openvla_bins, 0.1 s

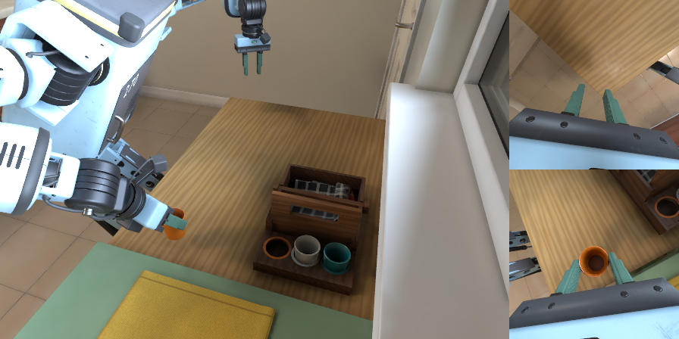R -173 100 707, 35 35 87, 81 35 -47, 51. L -8 -343 1194, 0 79 61, -96 17 -22, 35. Base. Camera 605, 0 -78 -62

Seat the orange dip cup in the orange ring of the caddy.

146 128 125 128 135 134 96 128 128 128 128 128 128 81 128 128 128
